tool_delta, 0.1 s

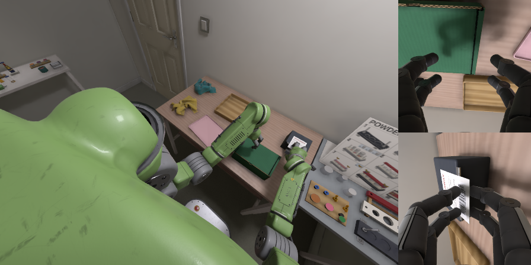R 544 682 341, 55 56 62, -38 83 -42, 9, tips 19 -12 147, 18 13 147, -18 13 147, -18 -14 146. L 260 619 371, 18 97 14, -76 5 65, 74, tips 18 45 147, 18 -46 147, -18 -45 147, -18 46 147. Base. Camera 761, 0 83 56, 100 0 0

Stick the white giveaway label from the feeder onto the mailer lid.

R499497498500500500491t500505500i500495500m500495500r500504500 L473525511513505500482t500493500i500512500m500512500r500489500 B500500500
